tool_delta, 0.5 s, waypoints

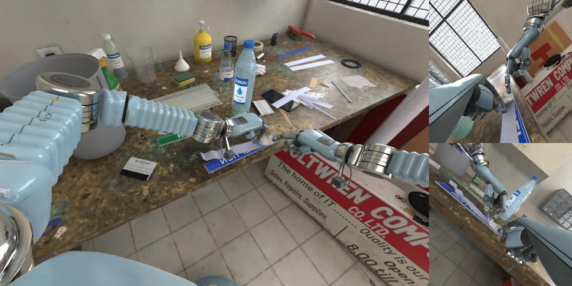R 274 515 409, -8 99 14, -53 -16 83, 0, tips 35 119 86, 31 165 128, 6 62 69, -9 58 63, -21 58 57. L 149 494 453, 19 98 11, -84 22 -50, 0, tips 18 -83 125, 17 -98 127, 7 -73 70, -10 -65 58, -22 -62 51. Head 17 49. Camera 1434, 0 75 66, 100 0 0

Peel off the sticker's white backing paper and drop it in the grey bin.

R497497500500500500500t500500500i500502499m500499500r500500500l500500501 L503499501500500500500t499490495i501510497m501502498r500500500l501500501
